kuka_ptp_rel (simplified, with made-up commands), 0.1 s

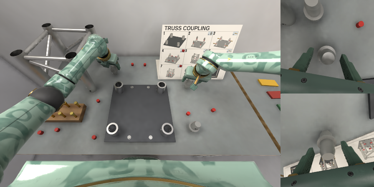R joints 100 48 -118 101 -135 68 -118, 546 -285 65, 33 -9 -94, 26 96 0, 64. L joints 60 16 -41 65 67 -96 42, 660 170 65, 34 -11 -94, -26 -97 2, 64. Torso joints 302. Base. Head 0 57. Camera 150 0 544, 54 0 -84, 0 -100 0

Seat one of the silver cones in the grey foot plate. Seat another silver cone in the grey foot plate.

; hold
